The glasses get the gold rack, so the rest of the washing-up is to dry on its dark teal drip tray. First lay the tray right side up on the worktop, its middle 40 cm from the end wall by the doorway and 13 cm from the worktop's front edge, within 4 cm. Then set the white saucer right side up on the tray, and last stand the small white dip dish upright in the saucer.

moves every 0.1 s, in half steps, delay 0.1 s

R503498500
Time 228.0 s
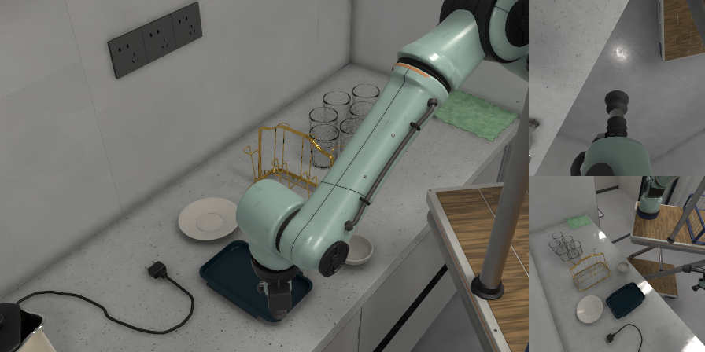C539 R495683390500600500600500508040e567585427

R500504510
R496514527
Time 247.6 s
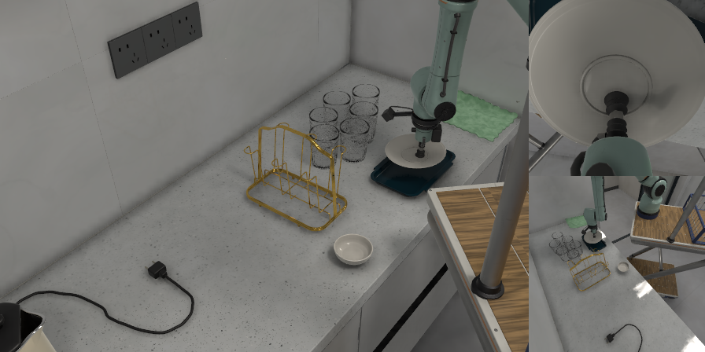C539 R586731549500600500516500599000e596588524

hold
hold
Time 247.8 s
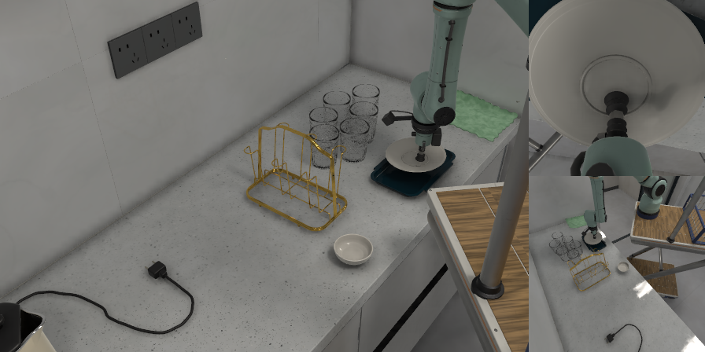C539 R586733549500600500516500599000e592592524

R500496497
R500498497
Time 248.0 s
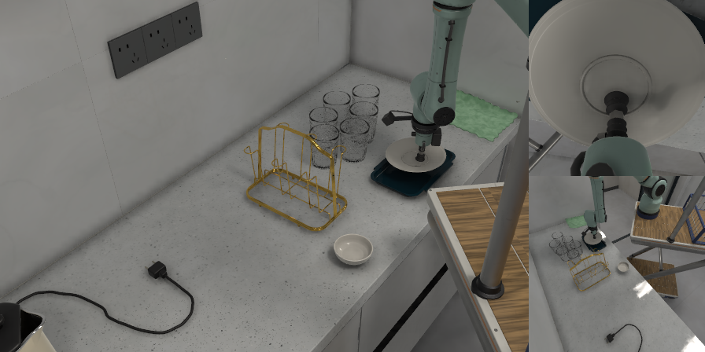C539 R586733549500600500516500599000e592592524

R497512498499500504500
R494524498499500507500
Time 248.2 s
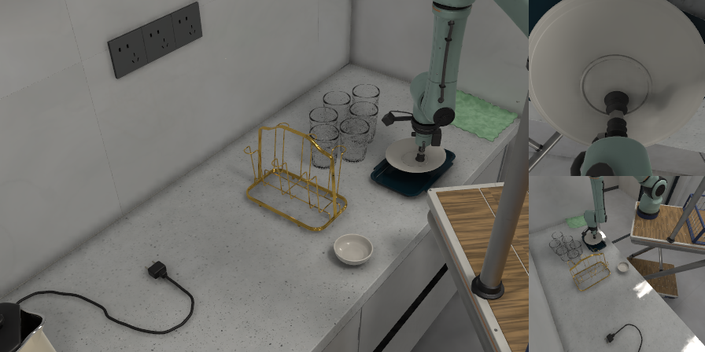C539 R586734549500600500516500599000e591592523

R496528499501500506500
R498524499501500506500
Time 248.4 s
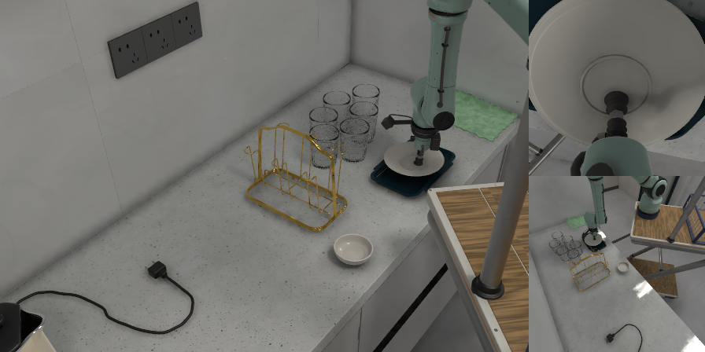C539 R585737549497600500516501599000e589595524

R501516498
R501510498502500501530
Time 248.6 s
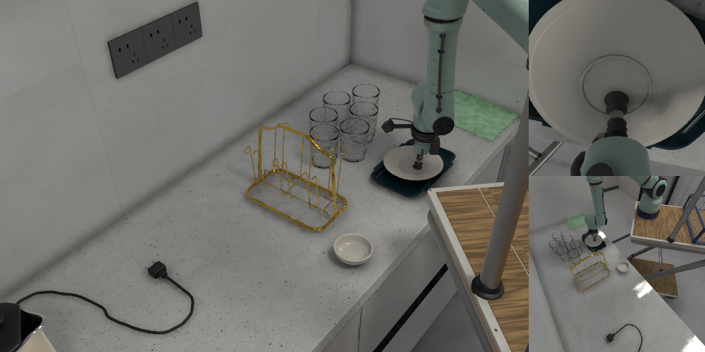C539 R585740549496600500516501599000e586598524

hold
hold
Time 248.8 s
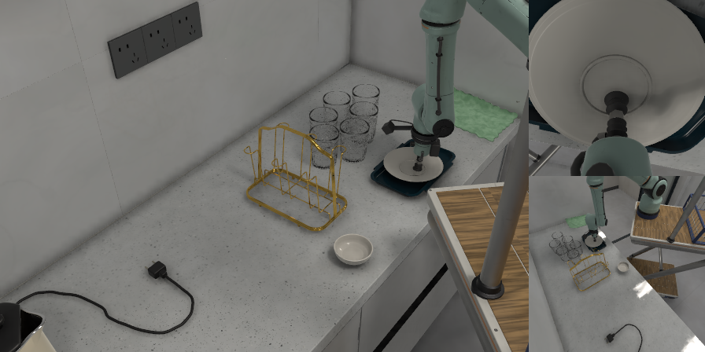C539 R585741549495600500516500599000e584599523

hold
hold
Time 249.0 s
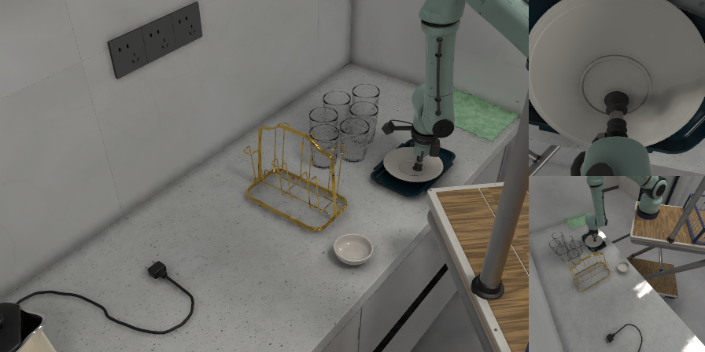C539 R585741549495600500516500599040e584600523

hold
R501474498
R497448495500498500500
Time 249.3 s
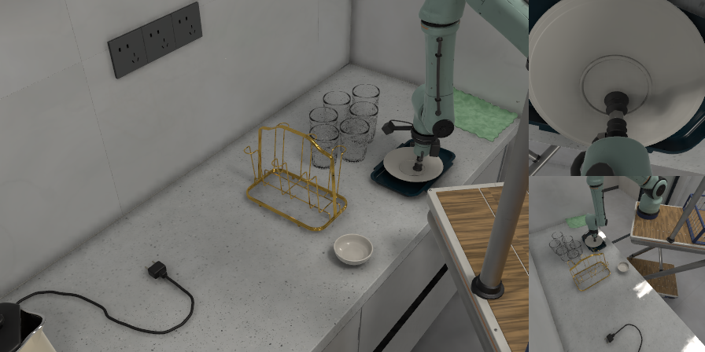C539 R585741549495600500516500599040e584600523

R484434475500484500500
R469432449500470500500
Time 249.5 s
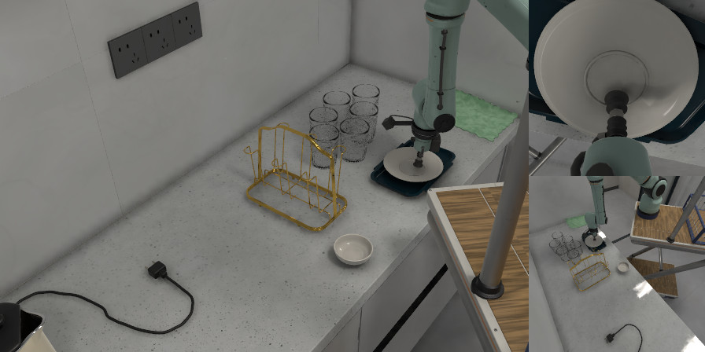C539 R585735549495600500515500599040e588594522

R455444431503464500500
R450458422501464498500
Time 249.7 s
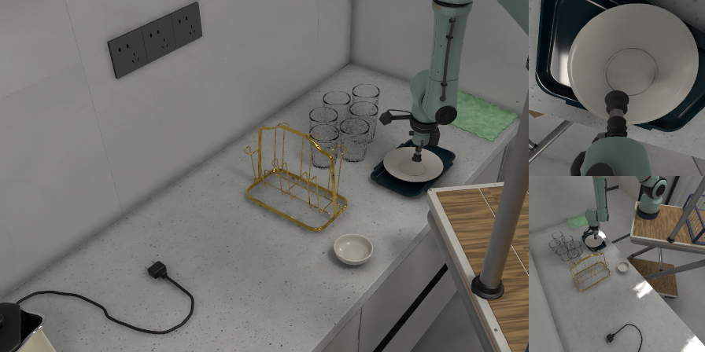C539 R581728543495600500504500600040e590587518

R445470415501464498500
R446476413501464498500
